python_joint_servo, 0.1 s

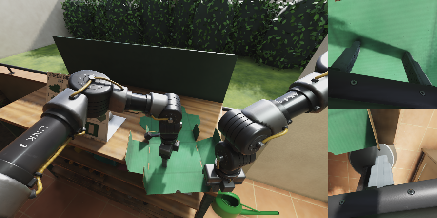R joints 107 20 -119 137 -63 -6 17, 358 -166 927, 0 0 -100, 9 -100 0, 0. L joints 94 -2 -112 84 -68 6 70, 505 4 876, -1 0 -100, 96 -29 -1, 78. Torso joints 747. Base. Head 3 39. Camera 136 4 1454, 78 4 -63, 5 -100 0
right.servo_j([1.859, 0.340, -2.080, 2.397, -1.093, -0.101, 0.301])
right.gripper.move(0.000)
left.servo_j([1.635, -0.043, -1.960, 1.469, -1.190, 0.107, 1.226])
left.gripper.move(0.078)
torso.move(0.747)
base.move(0.000, 0.000, 0.000)
head.move(0.050, 0.680)

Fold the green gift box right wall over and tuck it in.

right.servo_j([1.858, 0.342, -2.081, 2.392, -1.092, -0.099, 0.295])
left.servo_j([1.621, -0.046, -1.969, 1.450, -1.181, 0.100, 1.214])
head.move(0.048, 0.680)
